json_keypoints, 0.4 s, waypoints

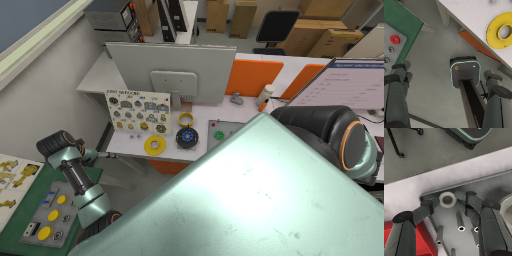R 111 -493 21, 0 0 -100, 83 56 0, 26, tips 0 -23 146, 12 19 146, -12 20 146. L 501 200 243, 0 0 -100, -16 -99 0, 126, tips 0 75 145, 12 -74 147, -12 -74 147. Base. Camera 104 -40 887, 39 -30 -87, -60 -80 0
{"right": {"points": [110.7, -492.1, 140.5, 91.6, -505.4, 20.6, 129.5, -479.7, 20.5], "thumb": [0.0, -23.4, 145.5], "index": [11.5, 19.5, 146.4], "middle": [-11.5, 19.7, 146.5]}, "left": {"points": [501.5, 199.7, 362.9, 489.6, 127.5, 243.0, 512.8, 271.7, 242.8], "thumb": [0.0, 75.1, 145.4], "index": [11.5, -74.1, 146.5], "middle": [-11.5, -74.1, 146.5]}, "base": [0.0, 0.0, 0.000]}

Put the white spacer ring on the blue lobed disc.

{"right": {"points": [110.3, -492.6, 145.3, 98.1, -501.1, 25.3, 122.5, -484.6, 25.3], "thumb": [0.0, -13.5, 142.6], "index": [11.5, 15.0, 145.0], "middle": [-11.5, 15.7, 144.5]}, "left": {"points": [501.8, 199.1, 363.0, 489.8, 126.8, 243.1, 513.0, 271.0, 242.9]}, "base": [0.1, -0.1, 0.000]}
